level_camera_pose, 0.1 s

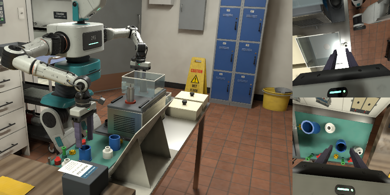R -250 593 1147, 0 100 0, -39 0 -92, 73. L -26 552 1887, 0 100 0, -93 0 37, 36. Base. Camera 687, 1 32 95, 100 -3 0
R437648537500600500461500408073 L494638722500600500407500537036 B500500500

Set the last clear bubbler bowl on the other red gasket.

L494640722500600500408500538036
